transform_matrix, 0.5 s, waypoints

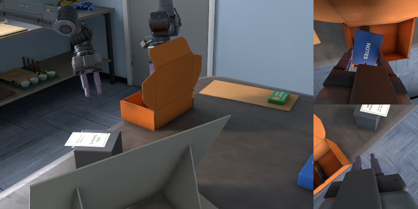R 449 -174 125, 62 -2 -79, -3 -100 0, 30. L 409 103 108, 28 -5 -96, 21 -97 11, 73. Base. Camera 1640 -425 631, -84 34 -42, 38 92 -3
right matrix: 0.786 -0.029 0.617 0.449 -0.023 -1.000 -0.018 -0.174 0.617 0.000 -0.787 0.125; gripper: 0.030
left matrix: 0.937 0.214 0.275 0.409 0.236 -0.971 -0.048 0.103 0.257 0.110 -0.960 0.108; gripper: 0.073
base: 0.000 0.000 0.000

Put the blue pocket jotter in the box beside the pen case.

right matrix: 0.787 -0.029 0.617 0.449 -0.023 -1.000 -0.017 -0.174 0.617 -0.001 -0.787 0.125
left matrix: 0.844 0.461 0.273 0.465 0.490 -0.870 -0.046 0.014 0.216 0.173 -0.961 0.104; gripper: 0.063
